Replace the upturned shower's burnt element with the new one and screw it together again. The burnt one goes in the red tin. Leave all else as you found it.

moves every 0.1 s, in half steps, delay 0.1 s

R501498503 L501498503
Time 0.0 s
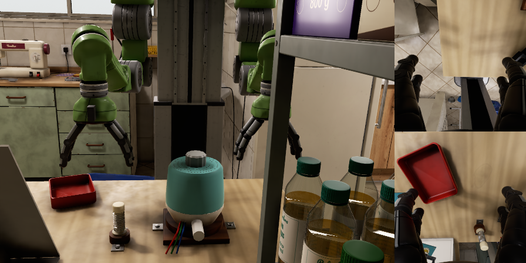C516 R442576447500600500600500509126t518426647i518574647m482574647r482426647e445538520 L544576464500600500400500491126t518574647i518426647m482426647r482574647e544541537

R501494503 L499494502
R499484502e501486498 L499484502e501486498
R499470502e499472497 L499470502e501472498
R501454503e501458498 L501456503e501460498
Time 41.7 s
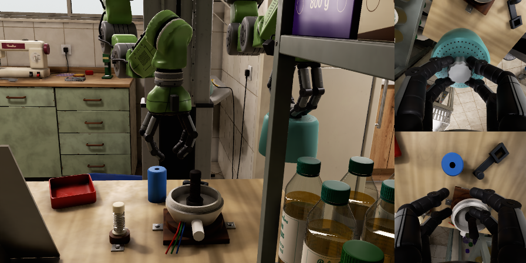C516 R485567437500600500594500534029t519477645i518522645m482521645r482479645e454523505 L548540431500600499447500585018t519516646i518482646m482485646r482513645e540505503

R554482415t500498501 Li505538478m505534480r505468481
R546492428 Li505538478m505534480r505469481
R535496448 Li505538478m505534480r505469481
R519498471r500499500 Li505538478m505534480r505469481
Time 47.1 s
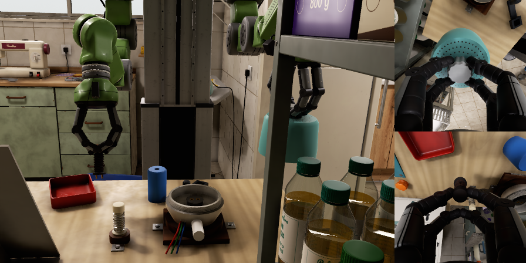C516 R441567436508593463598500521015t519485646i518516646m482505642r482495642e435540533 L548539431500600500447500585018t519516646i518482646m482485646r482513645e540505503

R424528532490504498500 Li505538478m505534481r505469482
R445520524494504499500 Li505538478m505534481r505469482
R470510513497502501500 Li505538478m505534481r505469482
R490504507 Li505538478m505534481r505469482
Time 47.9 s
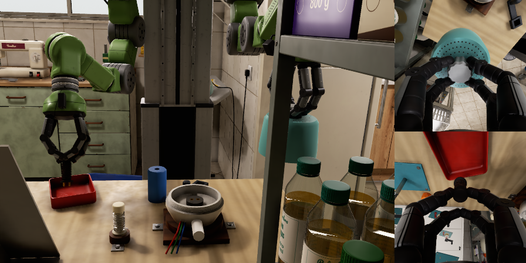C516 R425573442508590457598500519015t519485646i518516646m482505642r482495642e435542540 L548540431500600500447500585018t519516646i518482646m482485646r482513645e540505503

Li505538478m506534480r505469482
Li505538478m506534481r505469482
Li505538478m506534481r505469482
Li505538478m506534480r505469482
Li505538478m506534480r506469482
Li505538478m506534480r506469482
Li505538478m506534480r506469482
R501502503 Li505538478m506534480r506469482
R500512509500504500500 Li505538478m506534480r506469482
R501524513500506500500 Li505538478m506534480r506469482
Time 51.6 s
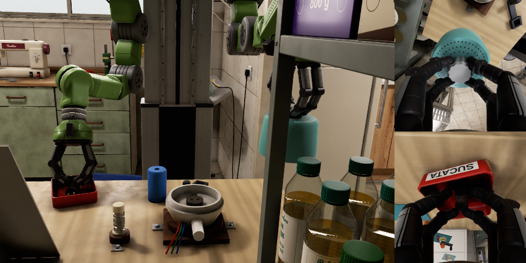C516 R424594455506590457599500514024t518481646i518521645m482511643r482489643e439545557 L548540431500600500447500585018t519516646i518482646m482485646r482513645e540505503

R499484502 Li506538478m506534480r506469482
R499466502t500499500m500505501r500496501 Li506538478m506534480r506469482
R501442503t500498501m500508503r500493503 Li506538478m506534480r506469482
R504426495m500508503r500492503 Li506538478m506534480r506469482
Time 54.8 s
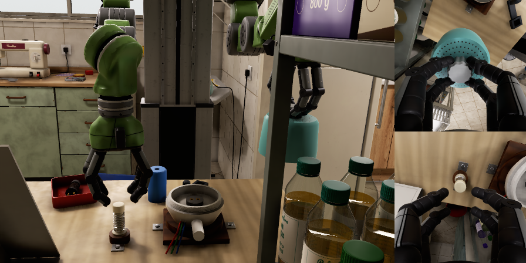C516 R464575402500600500594500533034t518475647i518525647m482525647r482475646e449513479 L548540431500600500447500585018t519516646i518482646m482485646r482513645e540505503

R499528502 Li506538478m506534480r506469482
R499536502500500500500 Li506538478m506534480r506469482
R501530503 Li506538478m506534480r506470482
R498518504 Li506538478m506534480r506470482
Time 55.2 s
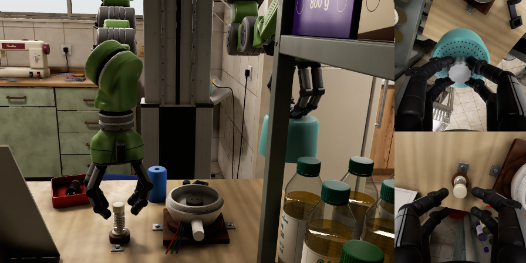C516 R464582402500600500594500533034t518475647i518525647m482525647r482475646e449514478 L548540431500600500447500585018t519516646i518482646m482485646r482513645e540505503

R498508504 Li506538478m506534480r506469482
Li506538478m506534480r506469482
Lt498472484i506538478m506534480r506469482
Rt500502500i500498500m500498500r500501500 Li506538478m506534480r506469482
Rt500507500i500493500m500492500r500506500 Li506538478m506534480r506469482
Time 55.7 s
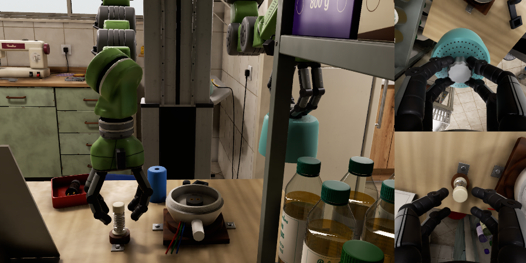C516 R464584402500600500594500533034t518475647i518525647m482525647r482475646e449515478 L548540431500600500447500585018t519516646i518482646m482485646r482513645e540505503

Rt500512500i500488500m500488500r500511500 Li506538477m506535480r506469482
Rt500510500i500489500m500489500r500511500 Li506539477m506535480r506468482
Rt500505498i500492497m500491497r500508498 Lt498471484i506539477m506535479r506468481
Rt500514493i500478490m500481490r500518491 Li506539477m506535479r506468481
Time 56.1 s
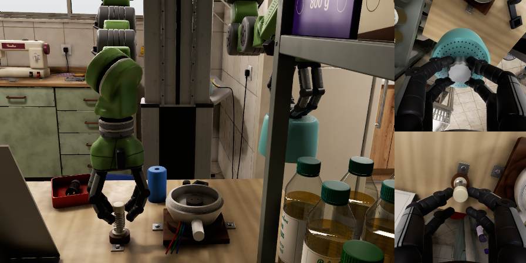C516 R464584402500600500594500533018t518484647i518518647m482515647r482484646e449515478 L548540431500600500447500585018t519516645i518482646m482485646r482513645e540505503

Rt500523487i500466480m500471482r500528483 Li506539477m506535479r506468481
Rt500526486i500464479m500474483r500527483 Li506539477m506535480r506468482
Rt500526486i500463478m500476485 Li506539477m506535480r506468482
Li506539477m506535480r506468482
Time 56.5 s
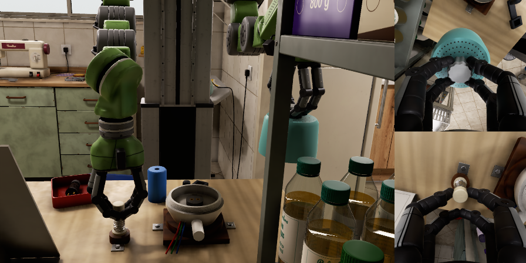C516 R464584402500600500594500533015t518485646i518516646m482504641r482494641e449515478 L548540431500600500447500585018t518516646i518482646m482485646r482513645e540505503

Li506539477m506535480r506469482
Rr500524485 Lt497472484i506539477m506535480r506469482
Li506539477m506535480r506469482
Li506539477m506535480r506469482
R500494504 Li506539477m506535479r506468481
Lt498471484i506539477m506535479r506468481
Li506539477m506536479r506468481
Li506539477m506536479r506468481
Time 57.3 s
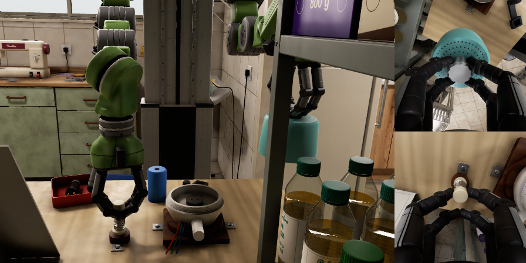C516 R464584402500600500594500533015t518485646i518516646m482504641r482494641e449515478 L548540431500600500447500585018t519516646i518482646m482485646r482513645e540505503

Li506539477m506535479r506468481
R498496504 Li506539477m506535479r506468481
R498490504 Li506539477m506535480r506468482
R498480504 Li506539477m506535480r506468482
R500462504 Li506539477m506535480r506468482
R500442504 Li506539477m506535479r506468481
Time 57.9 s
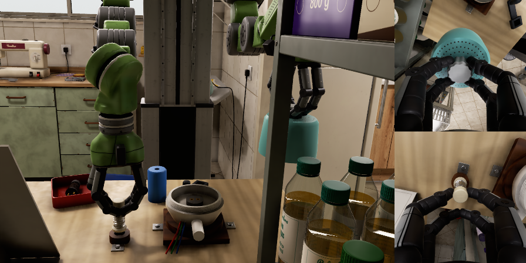C516 R464581402500600500594500533015t518485646i518516646m482504641r482494641e449515479 L548540431500600500447500585018t519516646i518482646m482485646r482513645e540505503

R499422502 Li506539477m506535479r506469481
R498422504 Li506539477m506535480r506469482
R498436504 Li506539477m506535480r506469482
R500460504 Li506539477m506535480r506468482
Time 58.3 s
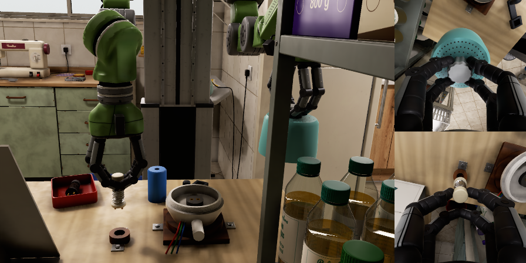C516 R464566402500600499594500533015t518485646i518516646m482504641r482494641e449510479 L548540431500600500447500585018t519516646i518482646m482485646r482513645e540505503

R499480502 Li506539477m506535479r506469481
Li506539477m506535479r506469481
Li506539477m506535480r506469482
Li506539477m506535480r506468482
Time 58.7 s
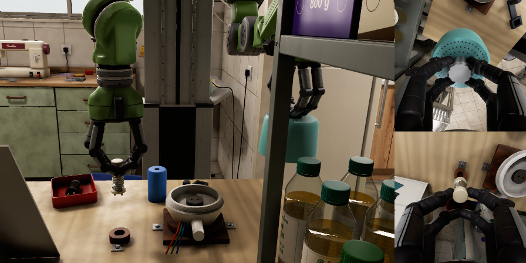C516 R464562402500600500594500533015t518485646i518516646m482504641r482494641e449509478 L548540431500600500447500585018t519516646i518482646m482485646r482513645e540505503

R506498507 Li506539477m506535480r506468482
R521498512 Li506539477m506535479r506469481
R542500519e521496503 Li506539477m506535479r506469481
R569500527 Li506539477m506535480r506469482
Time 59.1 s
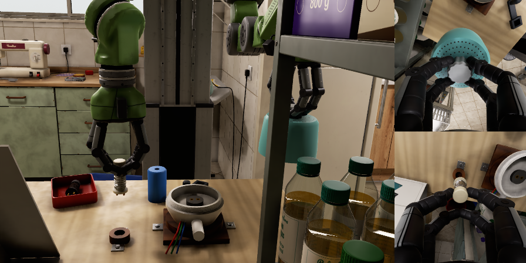C516 R467563403500600500594500533015t518485646i518516646m482504641r482494641e451509479 L548540431500600500447500585018t519516646i518482646m482485646r482513645e540505503

R588500533 Li506539477m506535480r506469482
R596502535 Li506539477m506535479r506468481
R594502534 Li506539477m506535479r506469481
R586508532 Li506539477m506535479r506469481
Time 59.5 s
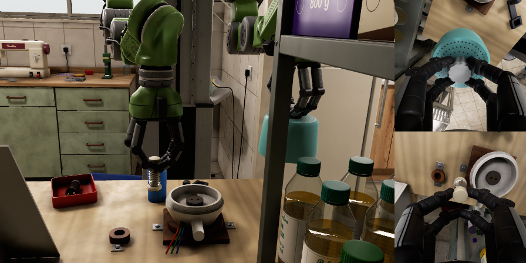C516 R486563410500600500594500533015t518485646i518516646m482504641r482494641e460510483 L548540431500600500447500585018t519516646i518482646m482485646r482513645e540505503

R571514528 Li506539477m506535480r506469482
R548520520 Li506539477m506535480r506468482
R527522514 Li506539477m506535479r506468481
R512516508 Li506539477m506535479r506469481
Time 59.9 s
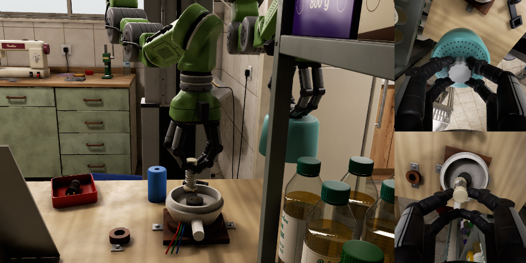C516 R499566415499600500594501533015t518485646i518516646m482504641r482494641e465511484 L548540431500600500447500585018t519516646i518482646m482485646r482513645e540505503

R501508503 Li506539477m506535479r506469481
Li506539477m506535480r506469482
Li506539477m506535480r506468482
Li506539477m506535479r506468481
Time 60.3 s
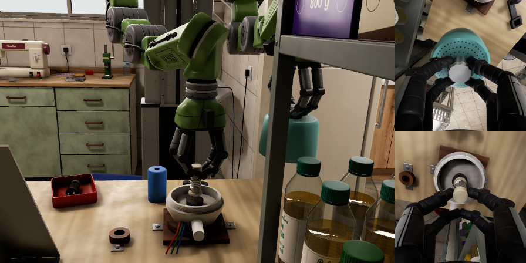C516 R501569415500600500594500533015t518485646i518516646m482504641r482494641e466512485 L548540431500600500447500585018t519516646i518482646m482485646r482513645e540505503

Li506539477m506535479r506469481
Li506539477m506535479r506469481
R497500503 Li506539477m506535480r506469482
Li506539477m506535480r506468482
R497502503 Li506539477m506535479r506468481
R498504504 Li506539477m506535479r506469481
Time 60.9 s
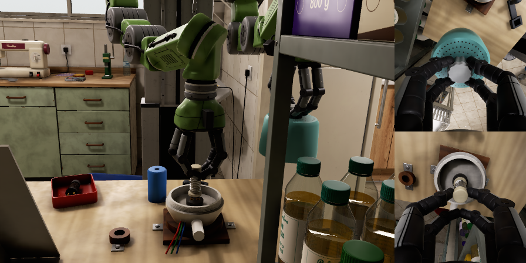C516 R500570415500600500594500533015t518485646i518516646m482504641r482494641e466512485 L548540431500600500447500585018t519516646i518482646m482485646r482513645e540505503

R498506504 Li506539477m506535479r506469481
Li506539477m506535479r506469482
Li506539477m506535479r506469482
Li506539477m506535479r506468481
Li506539477m506535479r506468481
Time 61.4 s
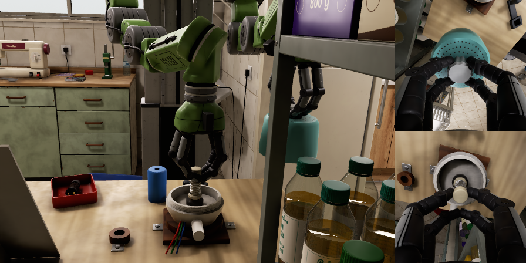C516 R500571415500600500594500533015t518485646i518516646m482504641r482494641e466513485 L548540431500600500447500585018t519516646i518482646m482485646r482513645e540505503

Li506539477m506535479r506469481
R498500504 Li506539477m506535479r506469482
R498506504 Li506539477m506535479r506469482
R499508502 Li506539477m506535479r506469482
R497510501 Li506539477m506535479r506468481
R498512504 Li506539477m506535479r506468481
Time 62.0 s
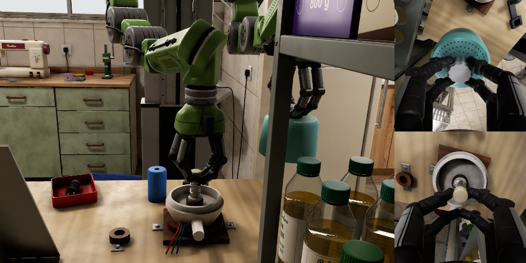C516 R500572415500600500594500533015t518485645i518516646m482504641r482494641e466513485 L548540431500600500447500585018t519516646i518482646m482485646r482513645e540505503

R498516505 Li506539477m506535479r506469482
R498520505 Li506539477m506535479r506469482
R496524505 Li506539477m506535479r506469482
R496526505 Li506539477m506535479r506469482
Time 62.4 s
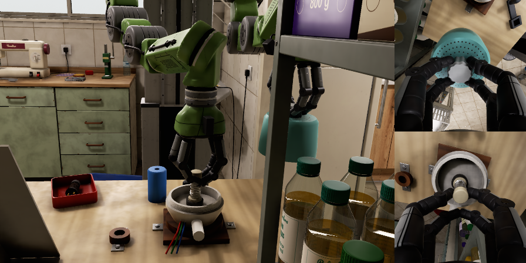C516 R500573415500600500594500533014t518485645i518516645m482504641r482494641e466513484 L548539431500600499447500585018t519516646i518482646m482485646r482513645e540505503

Li506539477m506535479r506469482
R498522504 Li506539477m506535479r506469482
R498516504 Li506539477m506535479r506469482
R498510505 Li506539477m506535479r506469482
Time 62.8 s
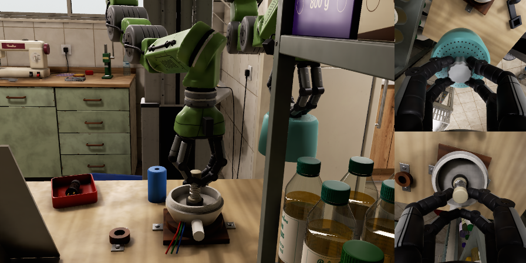C516 R500573415500600500594500533014t518485645i518516645m482504641r482494641e466512484 L548539431500600499447500585018t519516646i518482646m482485646r482513645e540505503

R498504505 Li506539477m506535479r506469482
R498498504 Li506539477m506535479r506469482
R498492504 Li506539477m506535479r506469482
R498490504 Li506539477m506535479r506469482
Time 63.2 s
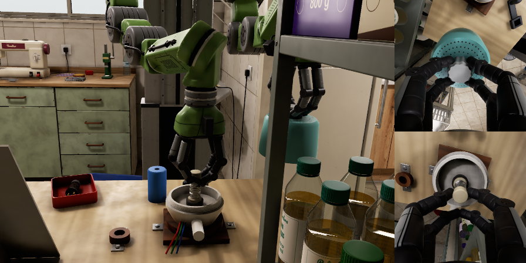C516 R500572415500600501594500534015t518485645i518516645m482504641r482494641e466513484 L548540431500600500447500585018t519516646i518482646m482485646r482513645e540505503

R498490504 Li506539477m506535479r506469482
Li506539477m506535479r506469482
Li506539477m506535479r506469482
Li506539477m506535479r506469482
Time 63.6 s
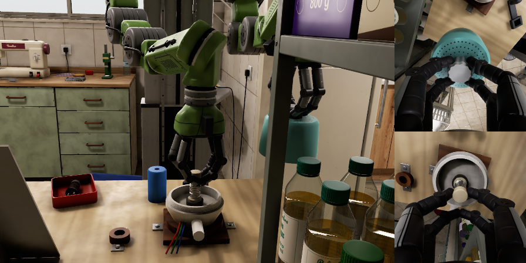C516 R500572415500600500594500533015t518485645i518516646m482504641r482494641e465514485 L548540431500600500447500585018t519516646i518482646m482485646r482513645e540505503

Rt500516493i500476489m500485492r500515492 Li506539477m506535479r506469482
Rt500503499i500495499m500497499r500503499 Li506539477m506535479r506469482
Rt500499500i500501500m500501500r500499500 Li506539477m506535479r506469482
Rt500499500m500501500r500499500 Li506539477m506535479r506469482
Rt500499499i500501499m500501499r500499499 Li506539477m506535479r506469482
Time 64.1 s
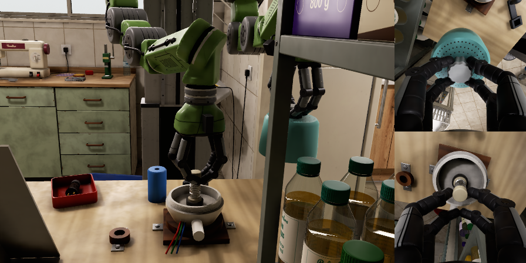C516 R500571415500600500594500533020t518482646i518518646m482506642r482492642e466513485 L548540431500600500447500585018t519516646i518482646m482485646r482513645e540505503

Rt500498499i500502499m500502499r500498499 Li506539477m506535479r506469482
Ri500503500m500502500r500498500 Li506539477m506535479r506469482
Ri500502500 Li506539477m506535479r506469482
R498496504t500495501i500505500m500512503r500490503 Li506539477m506535479r506469482
R498484505t500489501i500510501m500520504r500483504 Li506539477m506535479r506469482
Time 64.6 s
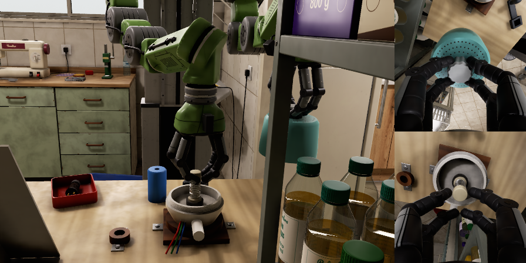C516 R500571415500600500594500533026t518479645i518521646m482510642r482488642e466513485 L548540431500600500447500585018t519516646i518482646m482485646r482513645e540505503

R493474510t500489501i500511501m500520504r500482504 Li506539477m506535479r506469482
R483470528m500514502r500487502 Li506539477m506535479r506469482
R470474548m500507501r500493501 Li506539476m506535479r506469481
R454486572 Li506539476m506535479r506469481
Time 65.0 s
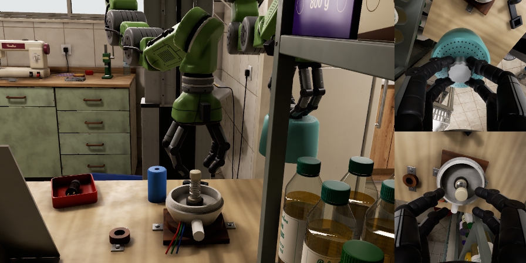C516 R497566420500600499594500533047t518469646i518531647m482530646r482470646e463516489 L548540431500600500447500585018t519516646i518482646m482485646r482513645e540505503

R443500586m500502501r500498500 Li506539477m506535479r506468482
R440512594 Li506539477m506535479r506468482
R441520592r500499500 Li506539476m506535479r506468481
R445530587 Li506539476m506535479r506468481
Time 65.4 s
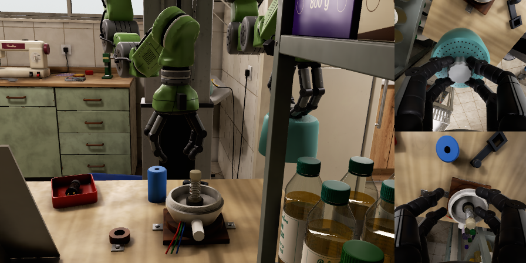C516 R485567438501600499594500533047t518468646i518532647m482532647r482468646e453526507 L548539431500600500447500585018t519516646i518482646m482485646r482513645e540505503

R453534575 Li506539476m506535479r506468481
R464530556 Li506539477m506535479r506468482
R476520538 Li506539476m506535479r506468481
R489508519 Li506539476m506535479r506468481
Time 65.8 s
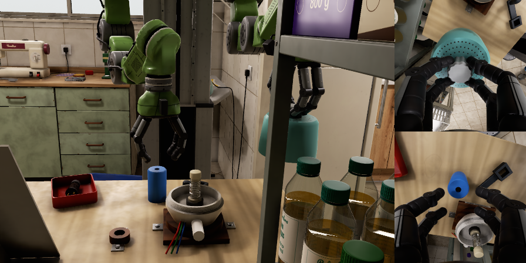C516 R477573450500600499594500533047t518468646i518532647m482532647r482468646e447531519 L548539431500600500447500585018t519516646i518482646m482485646r482513645e540505503

Li506539476m506535479r506468481
Li506539476m506535479r506468481
R499500502 Li506539476m506535479r506468481
Li506539476m506535479r506468481
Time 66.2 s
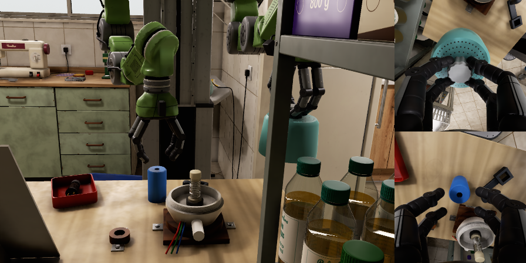C516 R476573451500600500594500533047t518468646i518532647m482532647r482468646e447531520 L548540431500600500447500585018t519516646i518482646m482485646r482513645e540505503

Li506539476m506535479r506468481
R499500502 Li506539476m506535479r506468481
Li506539476m506535479r506468481
R499500502 Li506539476m506535479r506468481
Li506539476m506535479r506468481
Li506539476m506535479r506468481
R499500502 Li506539477m506535479r506468481
R497510503 Li506539477m506535479r506468481
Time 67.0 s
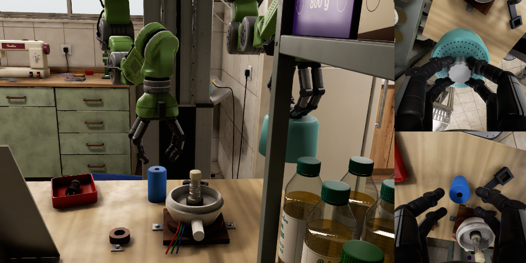C516 R476574451500600500594500533047t518468646i518532647m482532647r482468646e447532519 L548540431500600500447500585018t519516646i518482646m482485646r482513645e540505503

R497522503 Li506539476m506535479r506468481
R497536503 Li506539476m506535479r506468481
R497546501 Li506539476m506535479r506468481
R499540502 Li506539477m506535479r506468481
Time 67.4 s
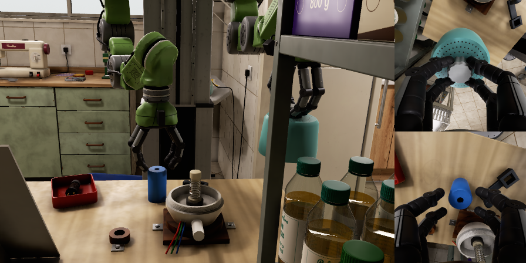C516 R476581451500600500594500533047t518468646i518532647m482532647r482468646e446535520 L548540431500600500447500585018t519516646i518482646m482485646r482513645e540505503

R499524502 Li506539477m506535479r506468481
R499510502 Li506539476m506535479r506468481
Li506539476m506535479r506468481
Lt497472484i506539476m506535479r506468481
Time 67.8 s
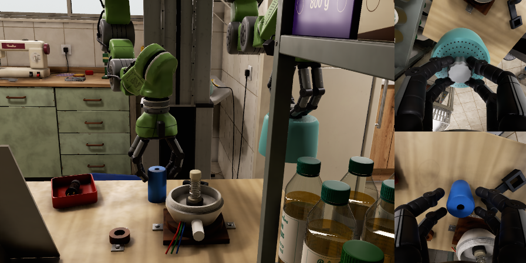C516 R476585451500600500594500533047t518468646i518532647m482532647r482468646e446537521 L548540431500600500447500585018t519516646i518482646m482485646r482513645e540505503

Rt500501500i500498500m500498500r500501500 Li506539477m506535479r506468481
Rt500507500i500492500m500492500r500507500 Li506539477m506536479r506468481
Rt500512500i500488500m500487500r500511500 Lt498471484i506540476m506536478r506468481
Rt500512500i500488500m500487500r500512500 Li506540476m506536478r506468481
Rt500511500i500489500m500489500r500512500 Li506540476m506536478r506468481
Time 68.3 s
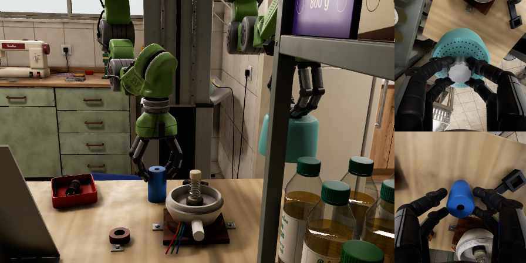C516 R476585451500600500594500533030t518477647i518523647m482523647r482476646e446537521 L548540431500600500447500585018t518516646i518482646m482485646r482513645e540505503

Rt500501500i500499500m500497499r500501500 Li506540476m506536478r506468481
Rt500509496i500486494m500484493r500513495 Li506540476m506536478r506468481
Rt500520490i500471485m500468484r500529486 Li506539476m506536479r506468481
Rt500529485i500460477m500458476r500541477 Li506539476m506536479r506468481
